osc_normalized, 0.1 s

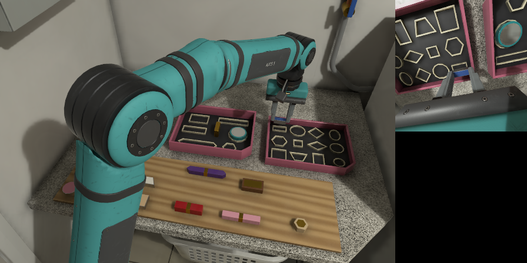R 668 -434 62, 0 1 -100, 10 99 1, 35. Camera -86 -274 678, 73 10 -68, 11 -99 -2

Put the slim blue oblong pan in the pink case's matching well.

[0.000, 0.000, 0.000, 0.000, 0.000, 0.000, 0.50]
